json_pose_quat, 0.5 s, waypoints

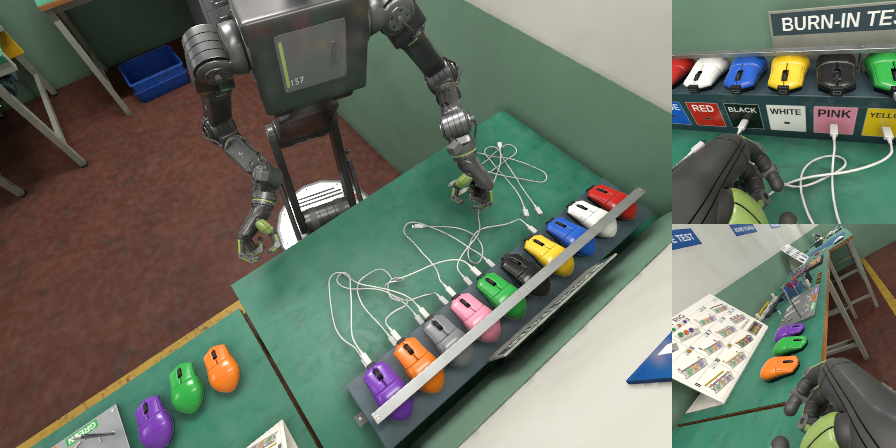R 407 -262 105, 92 16 -35, 17 -99 -1, 10, tips 17 29 107, 18 65 108, 6 43 74, -10 40 66, -22 39 59. L 456 286 78, 34 -36 -87, -73 -68 0, 10, tips 18 -29 107, 17 -65 108, 6 -43 74, -10 -40 66, -21 -39 59. Base. Camera 782 -175 855, -47 13 -87, 36 93 -5
{"right": {"position": [0.407, -0.262, 0.105], "rotation": [0.053, -0.819, -0.067, -0.568], "gripper": 0.010, "thumb": [0.017, 0.029, 0.107], "index": [0.018, 0.065, 0.108], "middle": [0.006, 0.043, 0.074], "ring": [-0.010, 0.040, 0.066], "little": [-0.022, 0.039, 0.059]}, "left": {"position": [0.456, 0.286, 0.078], "rotation": [0.100, 0.886, -0.387, 0.234], "gripper": 0.010, "thumb": [0.018, -0.029, 0.107], "index": [0.017, -0.065, 0.108], "middle": [0.006, -0.043, 0.074], "ring": [-0.010, -0.040, 0.066], "little": [-0.021, -0.039, 0.059]}, "base": [0.000, 0.000, 0.000]}

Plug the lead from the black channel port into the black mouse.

{"right": {"rotation": [0.053, -0.819, -0.068, -0.568], "thumb": [0.017, 0.029, 0.106], "index": [0.018, 0.064, 0.108], "little": [-0.021, 0.039, 0.059]}, "left": {"position": [0.455, 0.286, 0.079], "rotation": [0.100, 0.887, -0.386, 0.234], "index": [0.017, -0.066, 0.107], "little": [-0.022, -0.039, 0.060]}, "base": [-0.006, -0.117, -0.006]}
